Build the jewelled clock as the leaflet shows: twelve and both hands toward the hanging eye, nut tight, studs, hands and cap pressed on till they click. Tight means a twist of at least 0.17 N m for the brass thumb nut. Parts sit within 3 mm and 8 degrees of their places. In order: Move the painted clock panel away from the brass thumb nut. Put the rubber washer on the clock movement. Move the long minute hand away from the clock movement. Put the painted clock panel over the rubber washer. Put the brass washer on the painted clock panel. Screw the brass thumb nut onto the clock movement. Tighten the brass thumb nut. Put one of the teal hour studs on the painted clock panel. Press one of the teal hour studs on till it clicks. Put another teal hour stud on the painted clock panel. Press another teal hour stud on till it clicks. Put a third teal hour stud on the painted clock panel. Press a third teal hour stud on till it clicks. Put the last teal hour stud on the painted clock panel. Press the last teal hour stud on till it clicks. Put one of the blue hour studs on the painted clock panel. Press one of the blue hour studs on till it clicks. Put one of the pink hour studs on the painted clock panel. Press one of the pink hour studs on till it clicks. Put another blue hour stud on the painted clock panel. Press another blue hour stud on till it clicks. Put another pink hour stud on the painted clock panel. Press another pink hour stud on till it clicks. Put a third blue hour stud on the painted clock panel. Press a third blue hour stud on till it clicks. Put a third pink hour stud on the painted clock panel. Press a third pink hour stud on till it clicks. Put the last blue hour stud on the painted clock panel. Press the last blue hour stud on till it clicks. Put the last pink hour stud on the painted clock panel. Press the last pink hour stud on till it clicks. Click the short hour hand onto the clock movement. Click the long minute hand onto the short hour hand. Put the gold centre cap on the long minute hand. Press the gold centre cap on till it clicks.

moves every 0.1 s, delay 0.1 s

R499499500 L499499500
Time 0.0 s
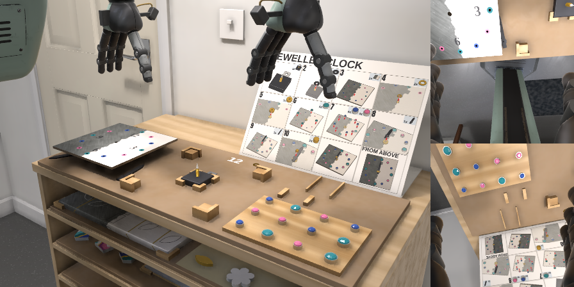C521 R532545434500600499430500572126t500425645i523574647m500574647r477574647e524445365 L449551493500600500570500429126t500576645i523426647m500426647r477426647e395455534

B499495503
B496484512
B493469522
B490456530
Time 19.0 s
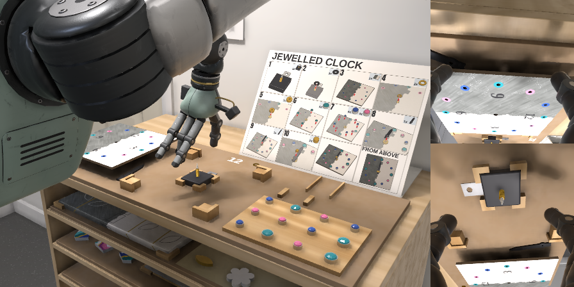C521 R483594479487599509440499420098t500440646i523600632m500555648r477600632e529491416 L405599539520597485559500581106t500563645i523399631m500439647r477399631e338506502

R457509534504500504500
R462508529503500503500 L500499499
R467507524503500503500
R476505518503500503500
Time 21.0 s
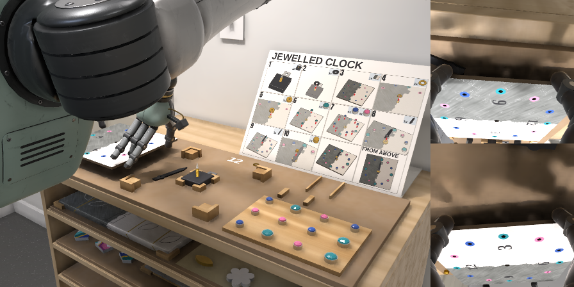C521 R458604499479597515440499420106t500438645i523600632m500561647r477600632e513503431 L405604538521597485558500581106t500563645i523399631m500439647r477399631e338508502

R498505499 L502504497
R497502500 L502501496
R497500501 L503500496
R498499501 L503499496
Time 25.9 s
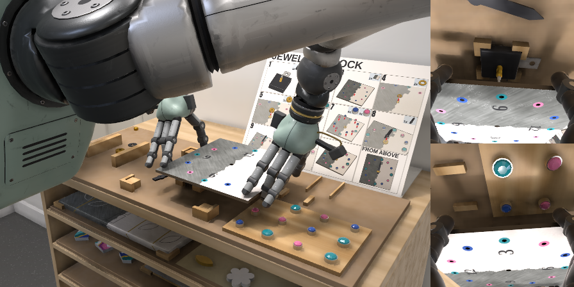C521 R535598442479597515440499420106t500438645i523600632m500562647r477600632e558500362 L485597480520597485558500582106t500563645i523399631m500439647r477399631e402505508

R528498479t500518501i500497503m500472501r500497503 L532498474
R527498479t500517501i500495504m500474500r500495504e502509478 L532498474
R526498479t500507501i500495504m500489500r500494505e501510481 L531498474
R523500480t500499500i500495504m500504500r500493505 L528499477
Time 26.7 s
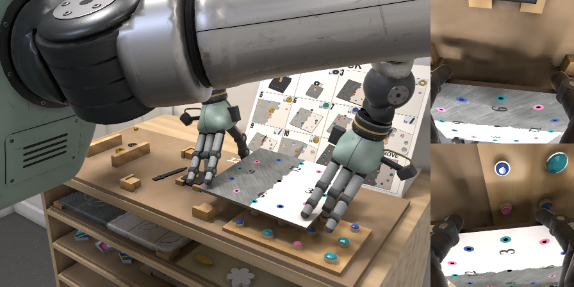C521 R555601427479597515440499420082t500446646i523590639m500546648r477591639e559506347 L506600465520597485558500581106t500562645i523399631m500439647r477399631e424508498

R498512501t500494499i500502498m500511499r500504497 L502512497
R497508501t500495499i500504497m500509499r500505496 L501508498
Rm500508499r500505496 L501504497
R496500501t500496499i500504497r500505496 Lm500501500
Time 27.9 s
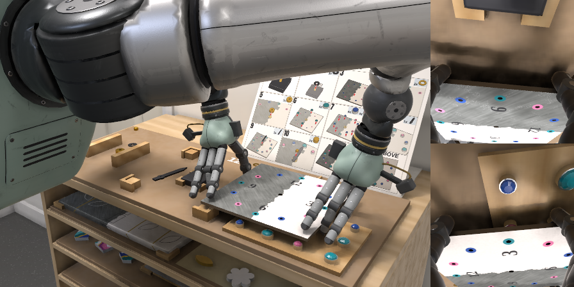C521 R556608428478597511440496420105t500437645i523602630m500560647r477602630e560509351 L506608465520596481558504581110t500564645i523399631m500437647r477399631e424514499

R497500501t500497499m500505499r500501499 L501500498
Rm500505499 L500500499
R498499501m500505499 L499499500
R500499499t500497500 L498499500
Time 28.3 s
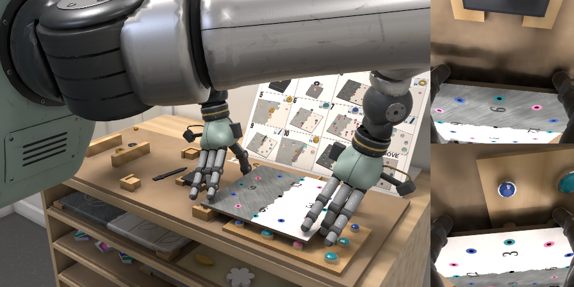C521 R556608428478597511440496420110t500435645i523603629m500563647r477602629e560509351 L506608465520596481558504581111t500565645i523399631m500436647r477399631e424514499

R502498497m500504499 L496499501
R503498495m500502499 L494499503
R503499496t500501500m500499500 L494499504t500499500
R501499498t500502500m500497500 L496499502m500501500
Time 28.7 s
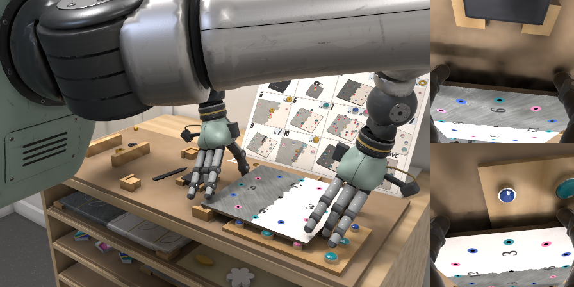C521 R558608427478597511440496420115t500433645i523603629m500566646r477602629e560509350 L504608466521596481558504581111t500566645i523399631m500436647r477399631e423514500

hold
hold
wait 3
R497499501 L498499501
hold
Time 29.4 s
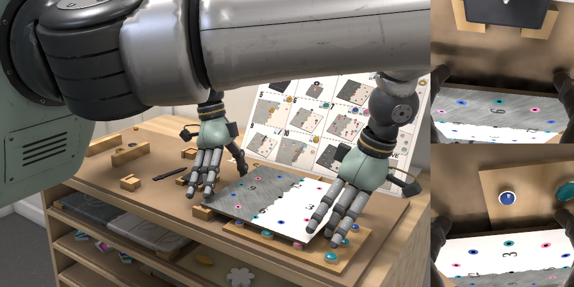C521 R558608426478597511440496420111t500435645i523603629m500563646r477602629e560509350 L504608467520596481558504581110t500565645i523399631m500437647r477399631e422514500

hold
L498499500
hold
R498498500m500498500 Li500498498m500501500r500498498
R498494499m500497501 L499490500t500496500m500504500
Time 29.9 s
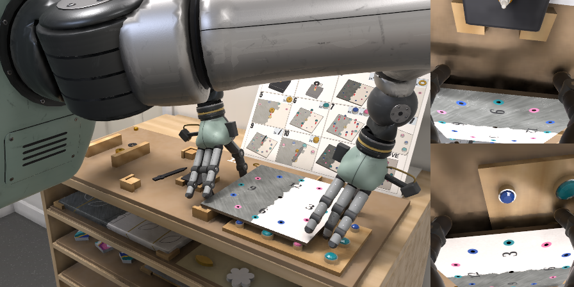C521 R557608427478597511440496420110t500435645i523603629m500563646r477602629e560509350 L504608467520596481558504581110t500565645i523399631m500437647r477399631e422514500

R499489499t500507502i500499501m500487502r500498502 L498479500t500493500m500508500
R499486497502500500500t500502500i500499500m500499500r500501500 L492476506501505500500t500490500m500510500
R497486496504500499500 L483481515502512501500t500490500m500511500
R497490496503500499500i500501499 L477487525503519501500t500492500m500511500e487481504
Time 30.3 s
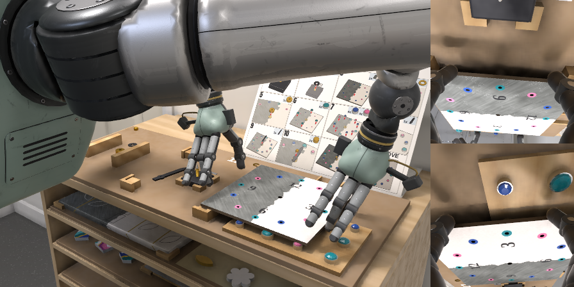C521 R557603426479597514440499420103t500438645i523600632m500558647r477602629e559508346 L501600470519596481565503576090t500556645i523400631m500448646r477400631e419508501

Ri500502498 L471495531503524501500t500494500m500511496e486482504
R499498500 L469499534504526501500t500494500m500511491
Ri500504496 L470500534504526501500t500493499m500511487
Ri500503498 L469500533504525502500t500491496m500510488
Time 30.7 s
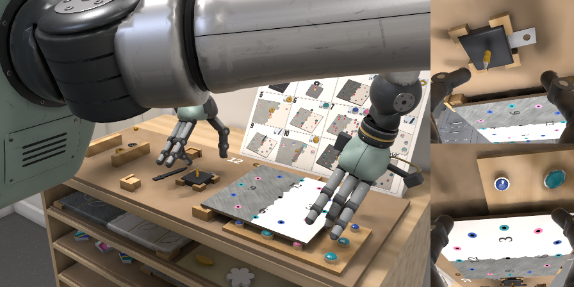C521 R557602426479597515440499420105t500437645i523599633m500560646r477602630e559508345 L488599484509598481589501546068t500549645i523400631m500464638r477400631e412500503

L469499532504525502500t500491493m500510493
Ri500504497 L469499533504526501500t500491490m500510497
L468499534504526501500t500491487m500506499
Ri500501499 L468499533504526500500t500491490m500505499
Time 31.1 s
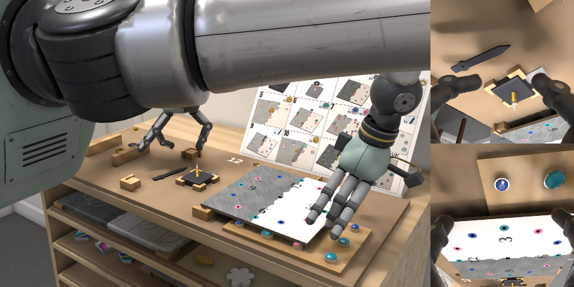C521 R557602425479597515440499420105t500437645i523602629m500560646r477602630e559508345 L474598499500599484600501509044t500537635i523400631m500475631r477400631e406495504

L469499532504526499500t500491494m500504500
L469500532504526498500t500493498m500503500e482496504
Ri500502498 L468500534504526498500t500494500e477505508
L468500533504526498500t500494501e476508508
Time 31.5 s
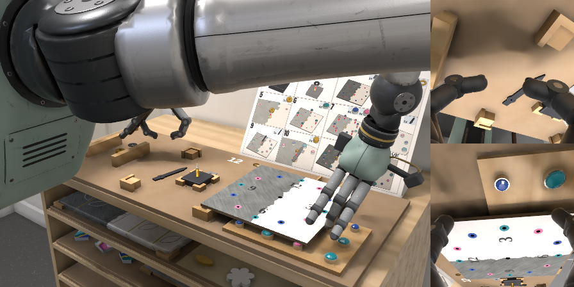C521 R557602425479597515440499420105t500437645i523601631m500560646r477602630e559508345 L461598513498599490595499470031t500527628i523400631m500478631r477400631e397493506

L468499533504526498500t500495500i500498498m500503499r500498498e475507507
L468499533504526498500t500501500m500500501e474506506
L469499532504526497500t500499500m500499500e474507505
L470502531504525498500i500496496m500499500r500496496e477505503
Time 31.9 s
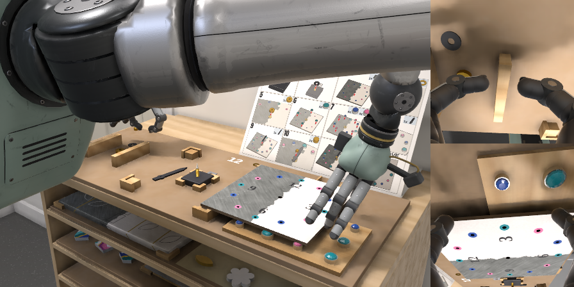C521 R557602426479597515440499420105t500437645i523601631m500560646r477602630e559508345 L447599527499600496576499436028t500525629i523401632m500479631r477401632e384495509

L472505529504524498500i500496496r500496496
R499499500 L481512519502516498500
L491520508501506499500i500497498r500497498
L497517502e504513503
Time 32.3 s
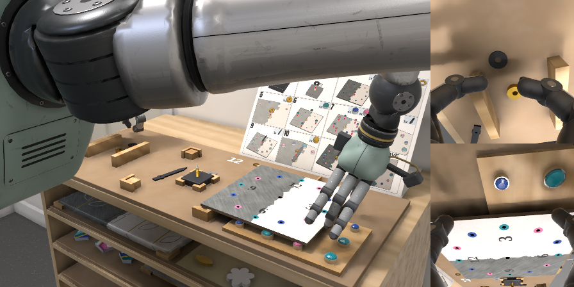C521 R557602426479597515440499420105t500437645i523601631m500560646r477602630e559509345 L438604536500600500559499419027t500524629i523400631m500479630r477400631e378498510

L500508500e503508502
Le503504501
hold
hold
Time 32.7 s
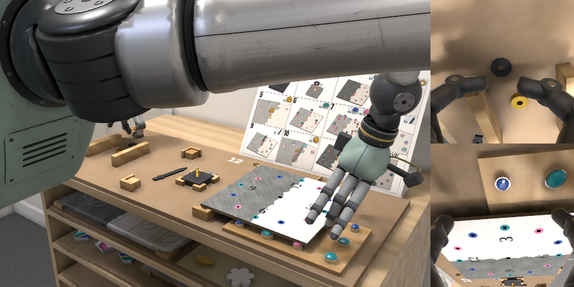C521 R557602426479597515440499420105t500437645i523601631m500560646r477602630e559509345 L439606536500600500559500419027t500524629i523398629m500479630r477398629e378500510

hold
hold
R500499499 L500499499
R500499499
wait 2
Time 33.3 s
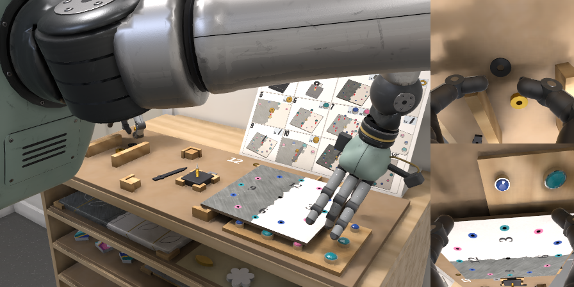C521 R557602426479597515440499420105t500437645i523601631m500560646r477602630e559509345 L439606536500600500559500419027t500524629i523398629m500479630r477398629e378500510

L498505499
L498510499
L497512500
L497512500500501501500
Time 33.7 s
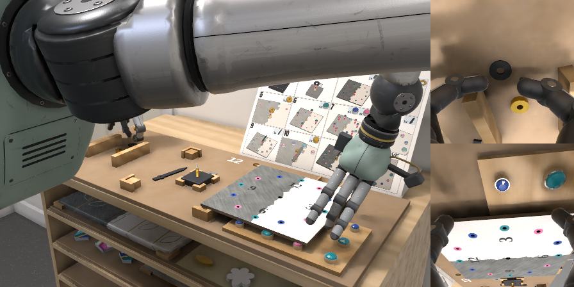C521 R557602426479597515440499420105t500437645i523601631m500560646r477602630e559509345 L439609536500600500559500419027t500524629i523398629m500479630r477398629e378501510

L498511500
L499509500
hold
L499501499
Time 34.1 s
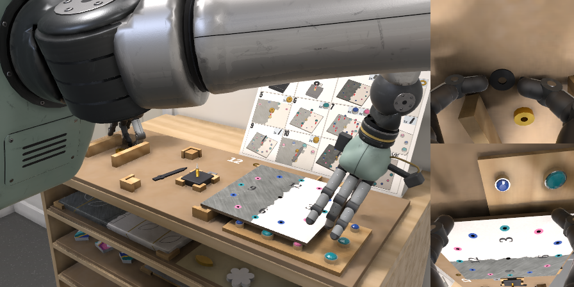C521 R557602426479597515440499420105t500437645i523601631m500560646r477602630e559509345 L438614536499600500558500419027t500524629i523398629m500479630r477398629e379504511

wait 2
Lt500497500m500503500
Lt500495500m500504500
hold
Lm500504500
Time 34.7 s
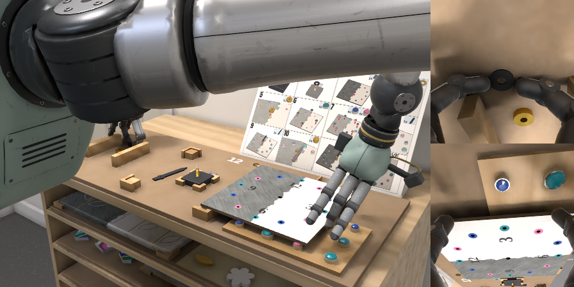C521 R557602425479597515440499420105t500437645i523601631m500560646r477602630e559509345 L438614536499600500558500419021t500520629i523398629m500482630r477398629e379504511

L498500500t500497501m500504501
Lt500502500m500500501
Lt500500499i500502502m500503499r500502502
Lt500498498i500506505m500504497r500506505
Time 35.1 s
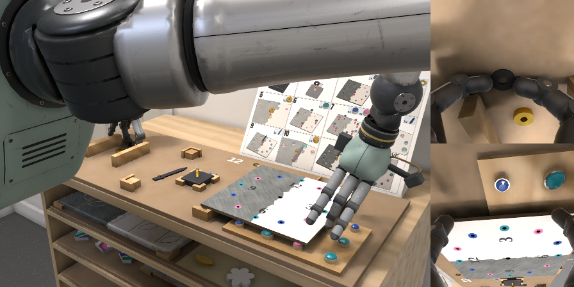C521 R557602425479597515440499420105t500437645i523601631m500560646r477602630e559509345 L438614537499600500558500419020t500520629i523398630m500483630r477398630e379504511

L499498499t500498499
L499494499t500496499i500506505m500505498r500506505
L499487499i500506505r500506505
L499479499i500506505r500506505
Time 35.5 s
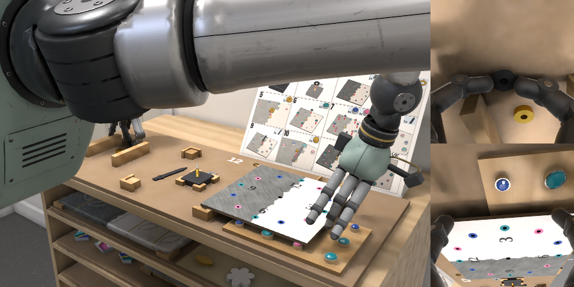C521 R557602426479597515440499420105t500437645i523601631m500560646r477602630e559509345 L438611536499600500558500419019t500520629i523404635m500484630r477404635e379503511

L501471496
L506464491
L516468479
L528485463
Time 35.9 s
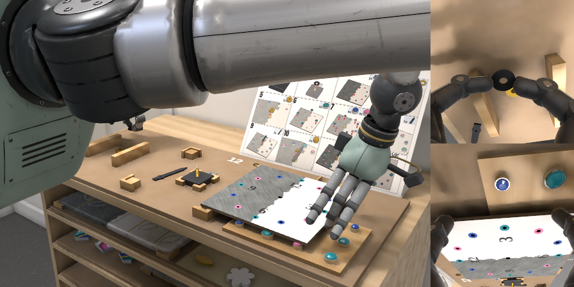C521 R557602426479597515440499420105t500437645i523601631m500560646r477602630e559509345 L440599534500600500558500419019t500520629i523408638m500484630r477408638e377497510

L537496453500501500500
L540499450
L539499449e539498494
L540500448499501500500e544498491
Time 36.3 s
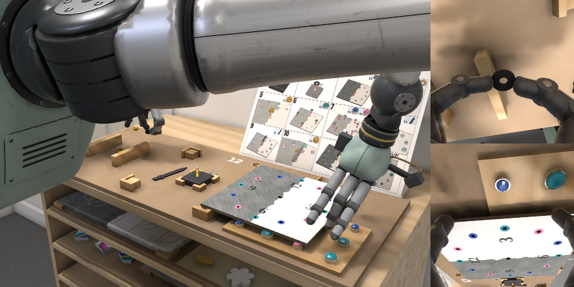C521 R557602426479597515440499420105t500437645i523601631m500560646r477602630e559509345 L457597514499600500558501418019t500520629i523409638m500484630r477409638e388495508

L538500450
L539499449
L537499452500501499500
L536499454
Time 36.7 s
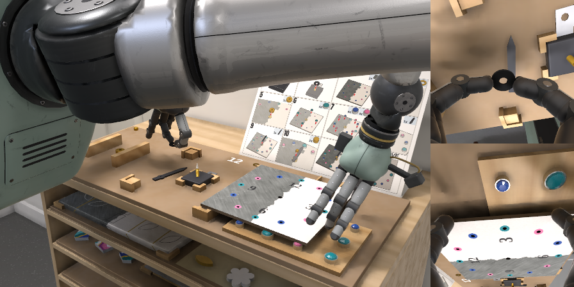C521 R557602425479597515440499420105t500437645i523601631m500560646r477602630e559508345 L477597490499600500556501417019t500520629i523409638m500484630r477409638e411495502

L529501461
L520505472499501500500
L511506485
L503503494
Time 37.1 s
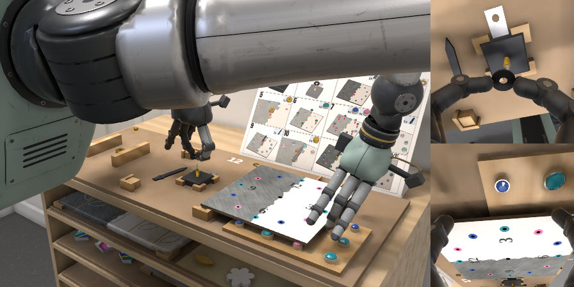C521 R557602425479597515440499420105t500437645i523601631m500560646r477602630e559508345 L487598478499600500555501417019t500520629i523409638m500484630r477409638e422497497

L499499499500500499500
hold
L499499500
L499502500
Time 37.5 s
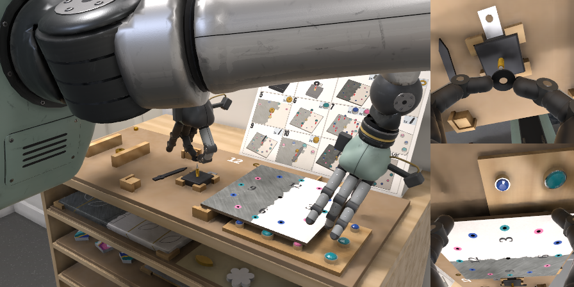C521 R557602426479597515440499420105t500437645i523601631m500560646r477602630e559508345 L487599477500600500556500417019t500520629i523409638m500484630r477409638e423498497

L498507502501500499500
L497510503
L497509501
L498508500
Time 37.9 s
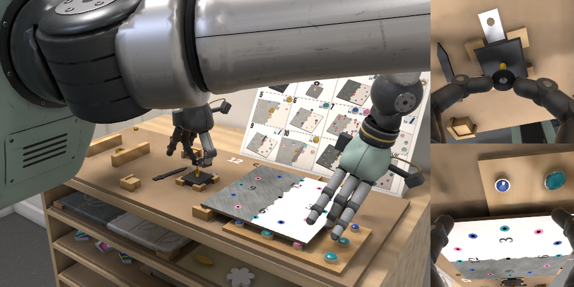C521 R557602425479597515440499420105t500437645i523601631m500560646r477602630e559508345 L487602478500600501556500417019t500520629i523409638m500484630r477409638e423500497

L498508500
L499508500
L499508499
L498509499
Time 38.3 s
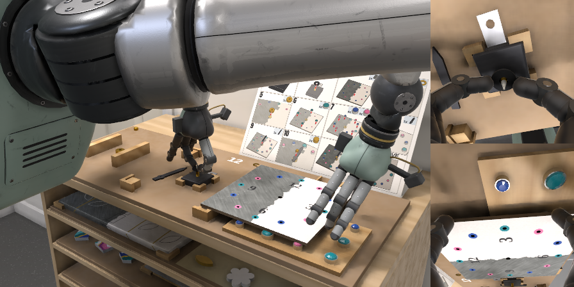C521 R557602425479597515440499420105t500437645i523601631m500560646r477602630e559508345 L487606478500600501555500417018t500520629i523409638m500484630r477409638e424502497

L499509500
L499506500
hold
hold
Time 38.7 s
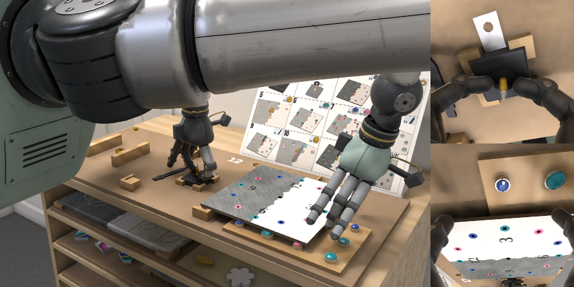C521 R557602425479597515440499420105t500437645i523601631m500560646r477602630e559508345 L487609478500600501555500417018t500520629i523409638m500484630r477409638e424504497

hold
hold
hold
L498500501
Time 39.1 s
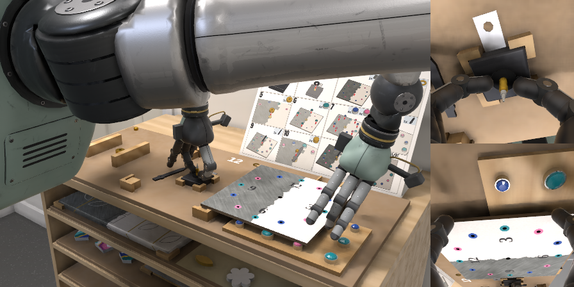C521 R557602425479597515440499420105t500437645i523601631m500560646r477602630e559508345 L487609478500600501555500417018t500520629i523409638m500484630r477409638e424504498

hold
L498499500
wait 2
Lm500504499
Lt500499500m500501500
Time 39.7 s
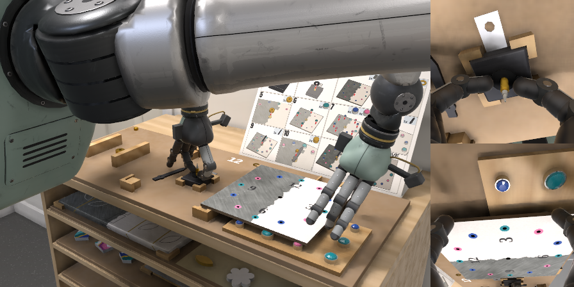C521 R557602425479597515440499420105t500437645i523601631m500560646r477602630e559508345 L487609478500600501556500417018t500520629i523409638m500484630r477409638e424504498

Lt500501500m500499500
hold
Lt500502500m500498500
L498498500t500502500
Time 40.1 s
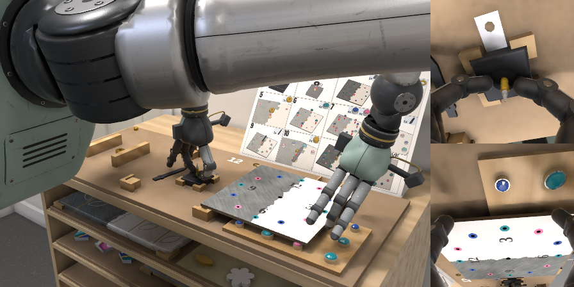C521 R557602425479597515440499420105t500437645i523601631m500560646r477602630e559508345 L487609478500600501556500417020t500520629i523409638m500483630r477409638e424504498

L498489499t500504500m500497500
L497478500t500504500
L490471501500498500500t500504500
L479471503500496500500t500502500i500499499m500498500r500499499
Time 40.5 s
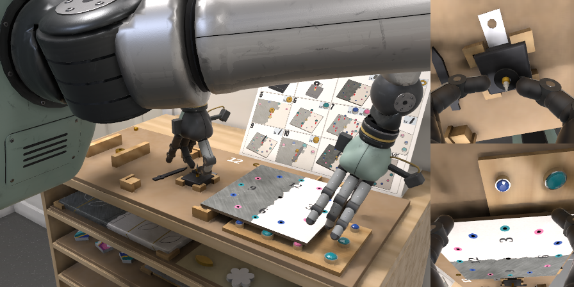C521 R557602426479597515440499420105t500437645i523601631m500560646r477602630e559508345 L486603478500600501556500417026t500524629i523409638m500480631r477409638e421499498

L462481506500494500500t500499500i500494495r500494495e468486513
L450494508500492500500i500492493r500495496e459493517
L452507508499493500500i500491493
L463515506499494500500i500494495r500489491
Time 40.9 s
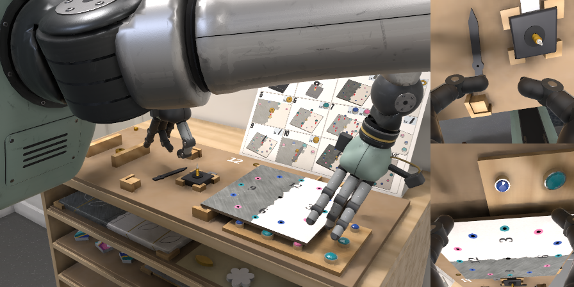C521 R557602425479597515440499420105t500437645i523601631m500560646r477602630e559509345 L469597481501600501564500423028t500524629i523407637m500479631r477408638e404496505

L479521503r500490492
L494521500500499501500i500495495r500493494
L499513499r500497497
L499504500r500498498
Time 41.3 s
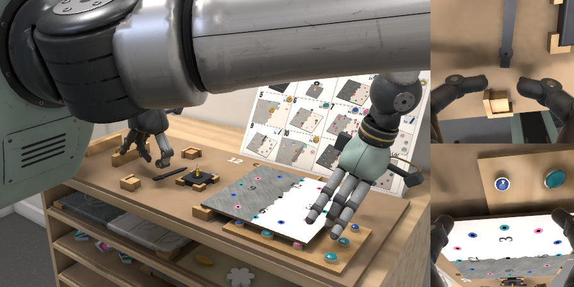C521 R557602426479597515440499420105t500437645i523601631m500560646r477602630e559509345 L462606482500600500567500426027t500523629i523400631m500479631r477399631e402501507

L498500500
hold
L499500500t500498500i500499500m500502500
L499505499m500503499
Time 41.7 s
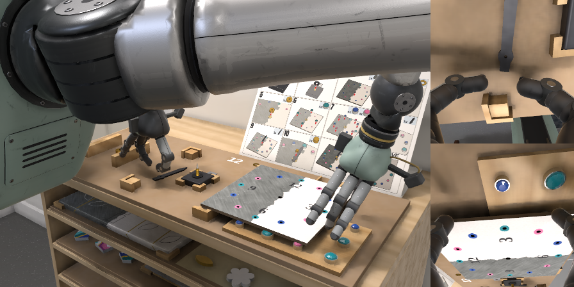C521 R557602425479597515440499420105t500437645i523601631m500560646r477602630e559509345 L462606482500600500567500426027t500523629i523398629m500479631r477398629e402501507

L499511498t500493497i500503503m500511495r500504503
L499513499t500500499i500501501m500501500r500499500
L499512499t500495498i500502502m500507497r500502502
L499510499t500501501i500499499m500496502r500498498
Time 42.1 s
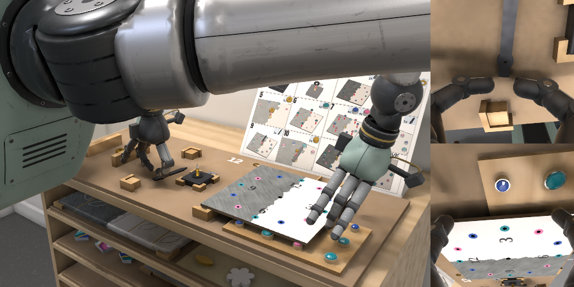C521 R557602425479597515440499420105t500437645i523601631m500560646r477602630e559509345 L462611482500600500567500426018t500520628i523398630m500484629r477399630e403505507

L499509500m500496502
L499505500
Lt500501501
Li500498498
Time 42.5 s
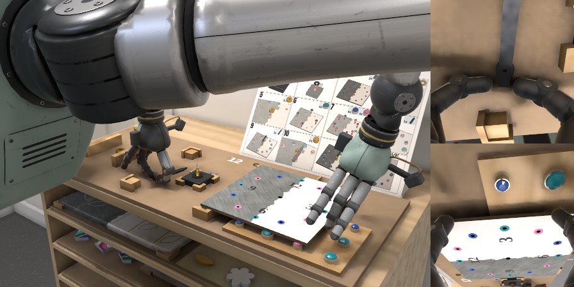C521 R557602425479597515440499420105t500437645i523601631m500560646r477602630e559509345 L462614482500600501567501426020t500520628i523399630m500482630r477398629e404506507

Lt500501501m500498501
Lt500499501m500500501
Lt500495501m500504501
Li500499499
Lm500505500
Lt500496500m500505500
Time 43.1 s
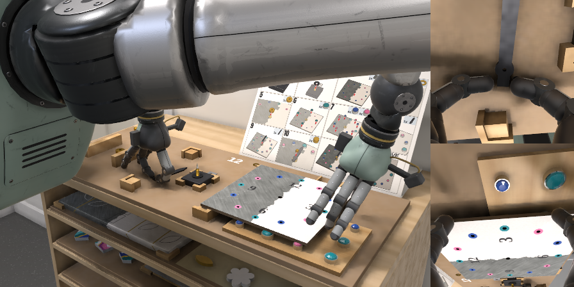C521 R557602425479597515440499420105t500437645i523601631m500560646r477602630e559509345 L462614482500600501567500426014t500516629i523399630m500485630r477398629e404506507

Lm500505500
Lt500497500m500505500
Lt500497500m500505500
Lt500500499m500501499
Lt500498498i500501500m500504497r500502502
